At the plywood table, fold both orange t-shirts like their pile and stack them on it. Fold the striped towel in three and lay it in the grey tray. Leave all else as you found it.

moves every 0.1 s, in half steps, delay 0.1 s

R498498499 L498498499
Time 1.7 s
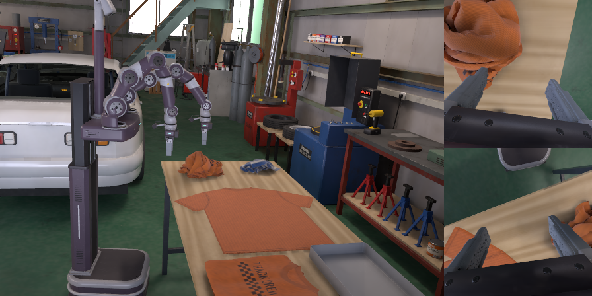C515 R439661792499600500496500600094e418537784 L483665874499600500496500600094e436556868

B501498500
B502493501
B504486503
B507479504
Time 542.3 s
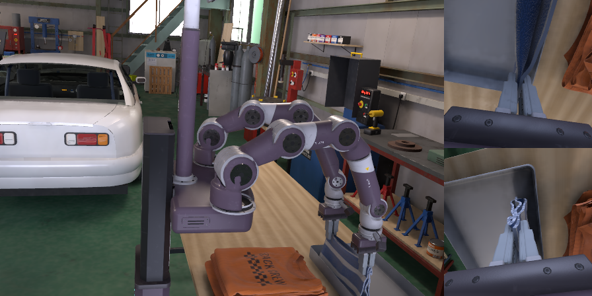C515 R627676544505600501403505478011e586560535 L614676602506600499403505478010e571561605

R513524502499500502500 L513524502501500504500
R518522505 L518520505
R524518505 L523518508
R526516505 L525518507
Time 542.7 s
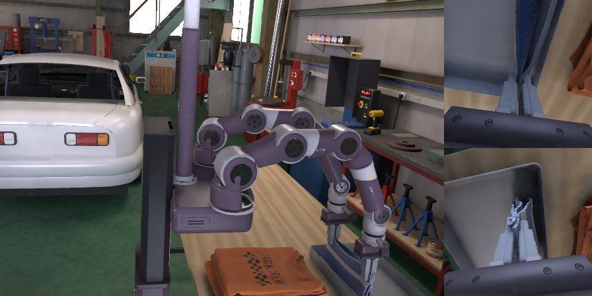C515 R629681544503600501402503478011e588567535 L616681602503600500402503478010e573568605

R527516507 L527518507
R525518507 L525518507499500498500
R524520505501500498500 L525518507499500496500
R524518505501500496500 L525520507
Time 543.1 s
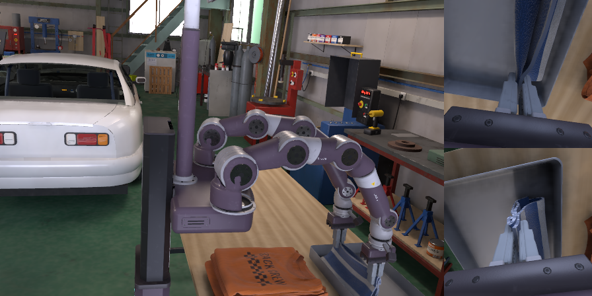C515 R636686546503600501402503478011e590575536 L623686604503600500402503478010e575575606

R523518506 L525520507501500496500
R523520506501500496500 L523520506
R523522506 L521522507501500496500
R520522505501500496500 L521522507
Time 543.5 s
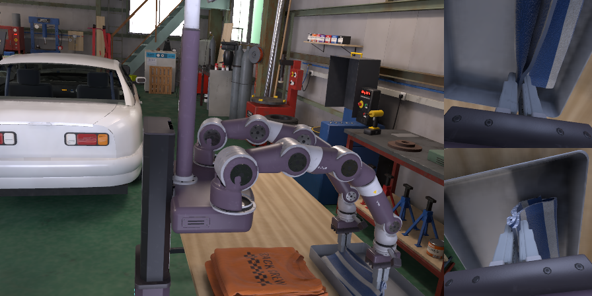C515 R642690547506600502403506478011e591583536 L629690605506600500403505478010e576584607

R520522505 L521522507499500496500
R520524505501500496500 L520524505499500496500
R518524505 L518524505501500496500
R513518502501500496500 L514520504501500496500
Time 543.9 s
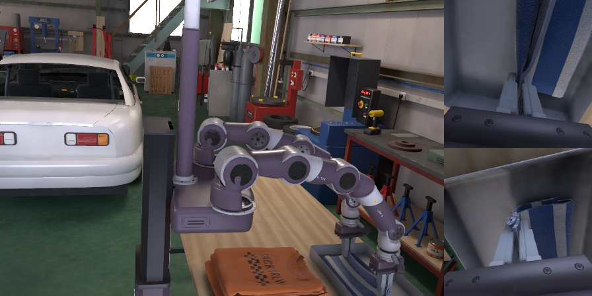C515 R647696548508600502403508478011e591593536 L634696606508600499403507478010e576594608

R509512502 L507514504
R502506501 L502504501
L498500501
hold
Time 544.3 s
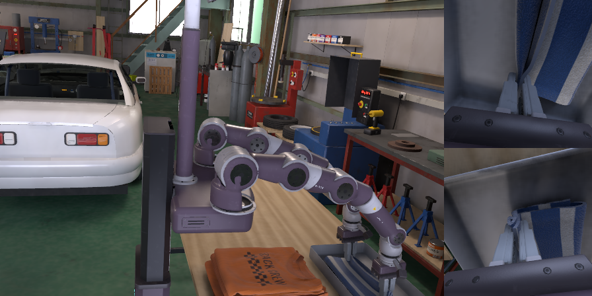C515 R650700549509600503403510478011e591599535 L637700607509600499403509478010e575601608

L496498501499500498500
hold
hold
hold
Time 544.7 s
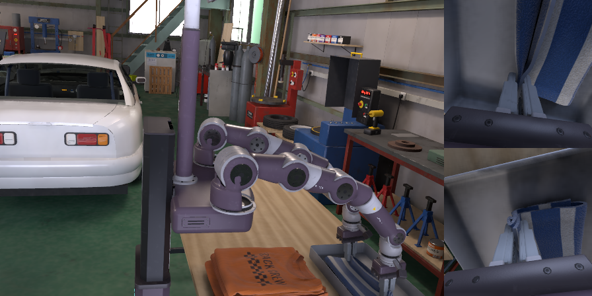C515 R650700549510600503403510478011e591599536 L637700607510599499403510478010e575600608

hold
R504496501501500496514 L504498501501500496515
R511496501502500491526 L513496502502500491527
R515498502501500489500 L518498503502500491500
R516498504501500489500 L516498504502500491500
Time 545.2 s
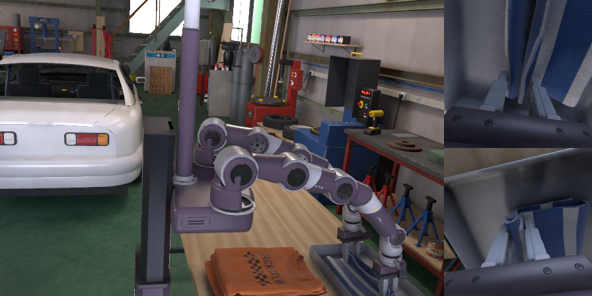C515 R651700549512599503403513478037e591599535 L639700607513599500403512478037e575601608

R514498504504500491500 L514498504501500489500
R514498504504500491500 L514496504501500489500
R516496504502500491500 L514498504499500490500
R514496504502500491503 L516498504499500490503
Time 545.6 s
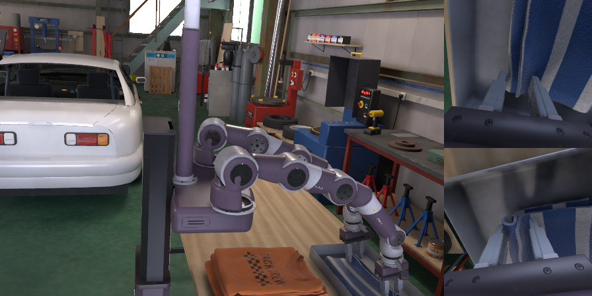C515 R656700550520598505404520479037e590600535 L643700608520598500404519478037e575602609

R514496504501500489500 L516498504501500489500
R516496504501500489500 L514496504501500489500
R516496504504500491500 L514494504499500490500
R514498504504500491500 L514496504500500492500
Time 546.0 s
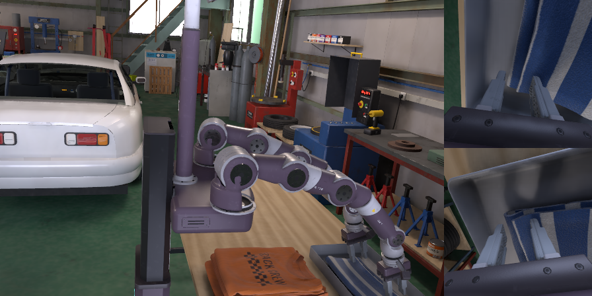C515 R660699551526596506406527479040e590601535 L647700609527596500406526478040e574603609

hold
R500498500 L501498502
hold
hold
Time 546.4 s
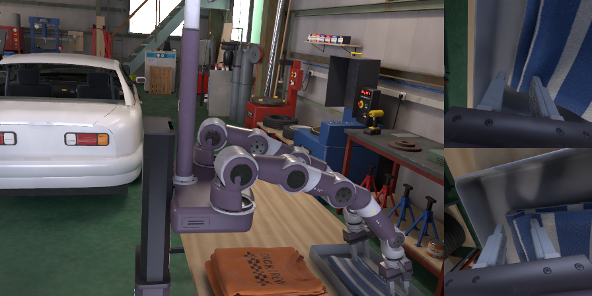C515 R662700551530595507407531479040e590602535 L649700609530595500407530478040e574604609

hold
hold
L496496499
R496496499
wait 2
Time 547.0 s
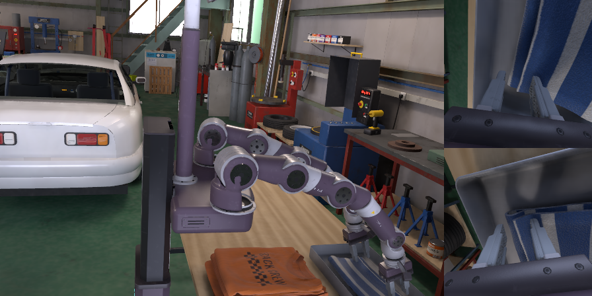C515 R662699551530595507407531479040e590602535 L649699609530595500407530478040e574604609

R496498501
hold
R496488499500500500503 L494488502499500498503
R496472499 L494472502
R496456501500500500503 L496454501499500498503
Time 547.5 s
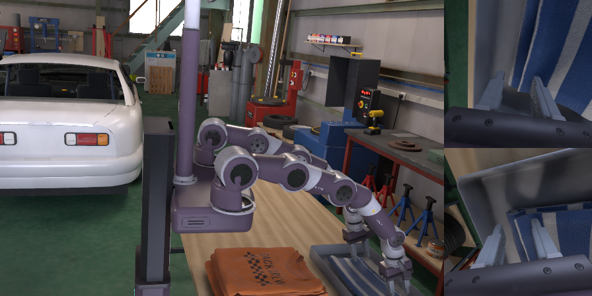C515 R662698551530595507407531479043e590601535 L649698609531595500407530478043e575602609

R496444501 L494444500
R491438498499500502507 L491438498501500502507
R485438498497500505500 L485438498500500506500
R478440496498500507506 L478440496500500508506
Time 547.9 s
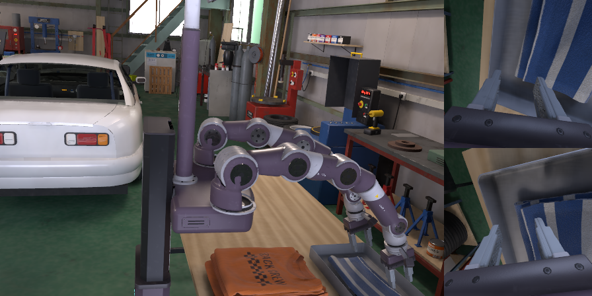C515 R661686551530595507407530479053e591588536 L648686609531595500407530478053e576588609

R474440495498500509500 L471440494500500508500
R467442493498500509507 L467440493500500508507
R462442492498500509500 L462442492498500509500
R460444491498500509506 L460444491498500509506
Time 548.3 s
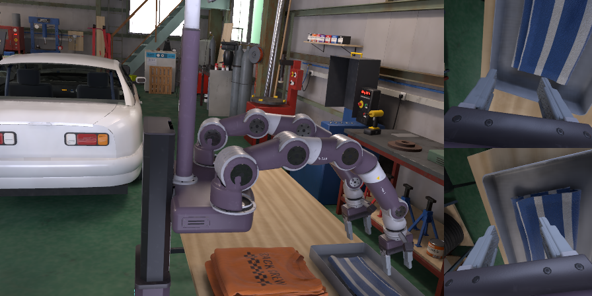C515 R656675550525597506406526479066e590573536 L643675608526597500406526478066e575573609

R462446490498500507500 L462446490500500508500
R464446492498500507506 L462446492500500506506
R462448492498500507500 L462448492500502506500
R460450493500500506507 L460450491500502506507
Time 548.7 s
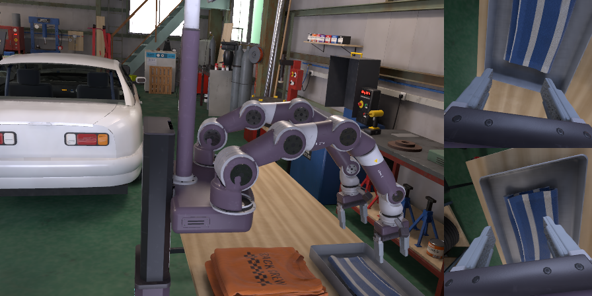C515 R647662548520598504404520479078e586559535 L634662606521598499405520478078e571559608

R458450491500500506500 L458450491500500506500
R455450490498500507506 L455452490500500506506
R454452491 L454454491500500506500
R458460491499500504503 L458458491500500506503
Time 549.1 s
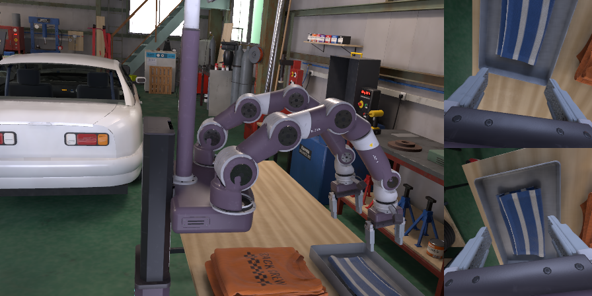C515 R638651546516599504404517478091e581547533 L625652604517599499404517479091e565547607

R467468493499500504500 L469468492
R478480496 L480480495
R491492498499500502500
hold
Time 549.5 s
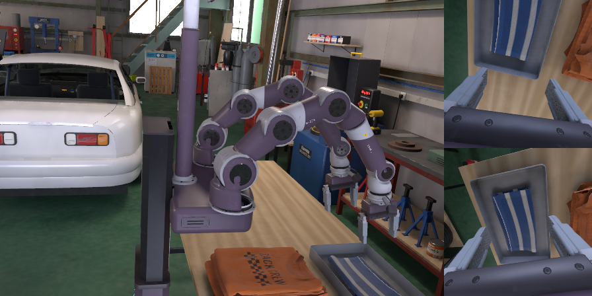C515 R632646545514599503403515478094e576540532 L619646603515599499403515479094e560540606

hold
hold
L496498499
R494496500 L493496498
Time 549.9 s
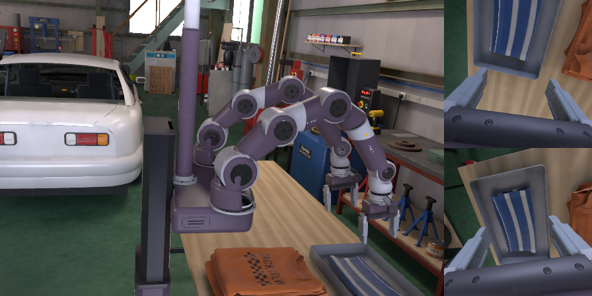C515 R633646545514599503403514478094e576540532 L620646603515599499403514479094e560540606

R482486497501500502500 L482486497501500502500
R467472493 L467472493499500504500
R449460490499500504500 L449460490500500506500
R438452487498500507500 L438452487500500506500
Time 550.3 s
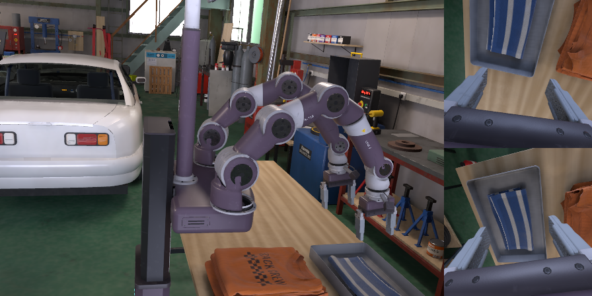C515 R628642544513599503403513478094e573536532 L615642602513599499403512478094e558537606

R435450485498500507500 L435450485500500506500
R437450485498500507500 L437450485500500506500
R437452485498500507500 L437452485500500508500
R438452487498500507500 L437452485500500508500
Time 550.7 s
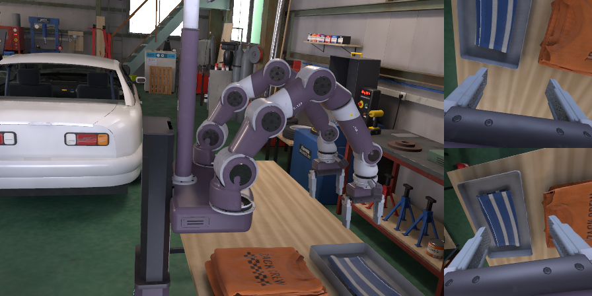C515 R616633541509600502403509478094e563526529 L603633599509600499403509478094e548526605

R436450487498500507500 L437450485500500508500
R435450485498500507500 L435450485500500508500
R435450485500500506500 L435448485500498508500
R438450487500500506500 L438450487500500506500
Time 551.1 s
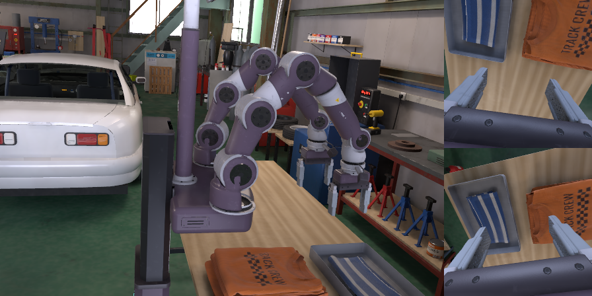C515 R603622538505600501402505478094e550517527 L590622596504600500402504478094e536518604

R449460488498500507500 L449460490500500506500
R464472492 L464472492
R482484497499500504500 L482486495
hold
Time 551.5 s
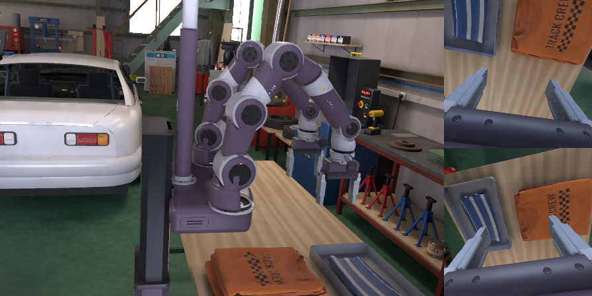C515 R591613536501600500402501478094e539511524 L578613593501600500402501478094e525513605

hold
R498500501
hold
hold
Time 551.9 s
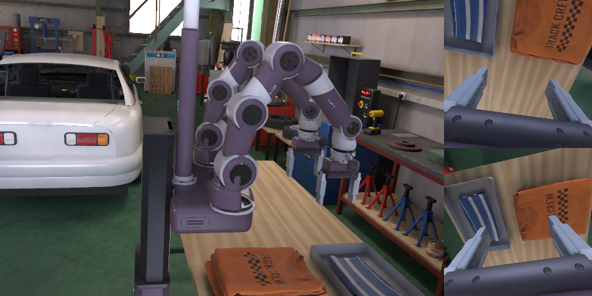C515 R591613536500600500402500478094e539511524 L579613593500600500402500478094e525512605

B497500500
B487500500
B474499500
B461498501
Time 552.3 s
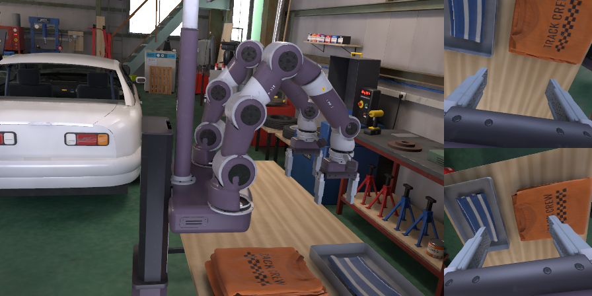C515 R589614535499600500402499478094e537511523 L576614593500600500402500478094e522512604

B451498501
B444499501
B440498501
B439498502
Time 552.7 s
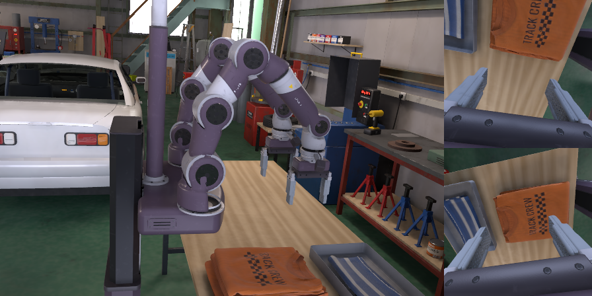C515 R565613530500600500402500478094e516511519 L552613588500600500403500478094e501512600

B442498502
L502500501 B447499501
B456499501
B468499501
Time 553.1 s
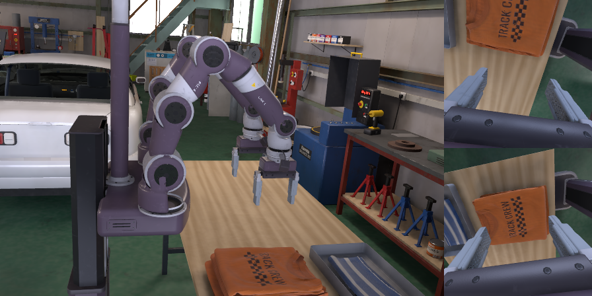C515 R541613525500600500403500478094e492511514 L528613583500600500403500477094e477512595

B481499500
hold
hold
hold
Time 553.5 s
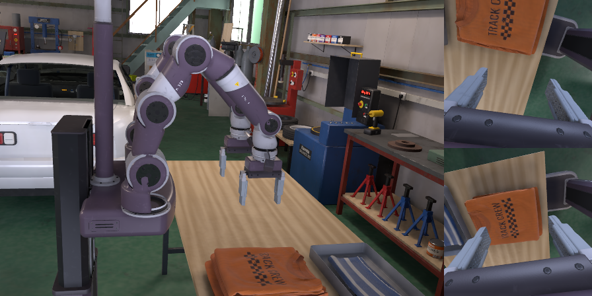C515 R534613524500600500403500478094e483511512 L521613581501600500403501477094e468512592

hold
L491496498500500500500
hold
hold
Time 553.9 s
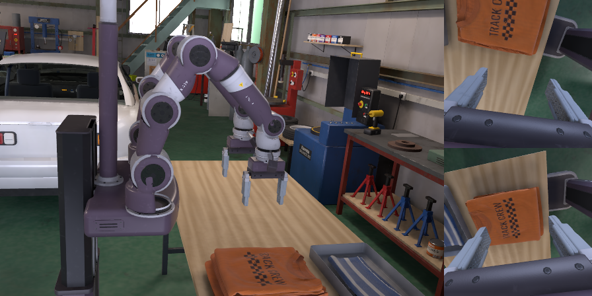C515 R535613524500600500403500478094e483511512 L522613582500600500403500477094e468512593

hold
hold
hold
hold
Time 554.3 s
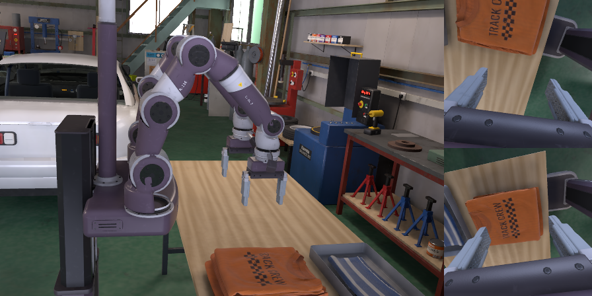C515 R535613524500600500403500478094e483511512 L522613581500600500403500477094e468512592

hold
hold
hold
hold
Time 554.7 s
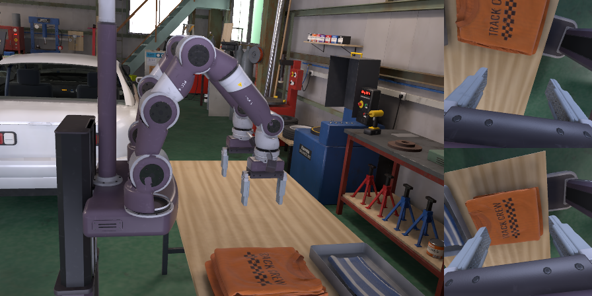C515 R535613524500600500403500478094e483511512 L522613581500600500403500477094e468512592

hold
hold
hold
hold
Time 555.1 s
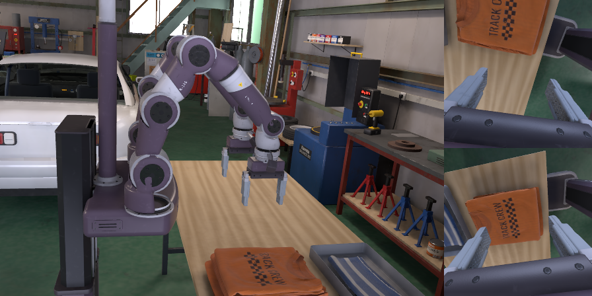C515 R535613524500600500403500478094e483511512 L522613581500600500403500477094e468512592

hold
hold
hold
hold
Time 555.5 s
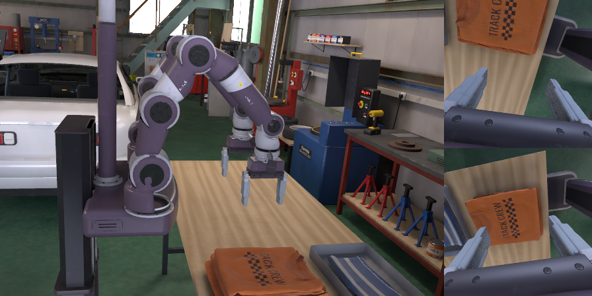C515 R535613524500600500403500478094e483511512 L522613581500600500403500477094e468512592

done
